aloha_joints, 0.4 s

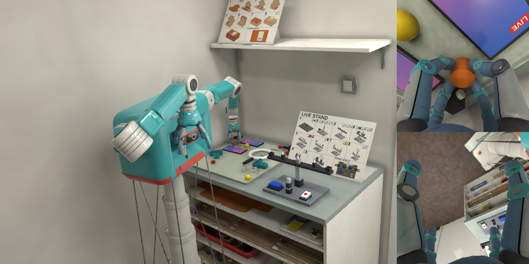R joints 92 66 -44 127 124 -108 1, 284 -209 453, 0 0 -100, 0 100 0, 126, tips 0 -73 123, 72 0 123, 0 72 123, -72 0 123. L joints 5 92 -124 59 -135 -44 -48, -91 780 30, 0 0 -100, -22 -98 0, 29, tips 0 20 123, 21 0 123, 0 -23 123, -21 0 124. Torso joints 565. Base. Camera 1040 -1264 961, -53 78 -34, 84 53 -11
[0.091, 1.605, -2.163, 1.023, -2.353, -0.760, -0.846, 0.23, 0.000, 0.020, 0.123, 0.021, 0.000, 0.123, 0.000, -0.023, 0.123, -0.021, 0.000, 0.124, 1.599, 1.145, -0.762, 2.225, 2.167, -1.883, 0.010, 1.00, 0.000, -0.073, 0.123, 0.072, 0.000, 0.123, 0.000, 0.072, 0.123, -0.072, 0.000, 0.123, 0.565, 0.000, 0.000, 0.000]

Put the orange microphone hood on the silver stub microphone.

[0.103, 1.631, -2.167, 1.048, -2.367, -0.758, -0.846, 0.10, 0.000, 0.005, 0.116, 0.002, 0.000, 0.113, 0.000, -0.001, 0.113, -0.002, 0.000, 0.114, 1.599, 1.146, -0.762, 2.225, 2.167, -1.883, 0.009, 1.00, 0.000, -0.073, 0.123, 0.072, 0.000, 0.123, 0.000, 0.072, 0.123, -0.072, 0.000, 0.123, 0.565, 0.000, 0.000, 0.000]
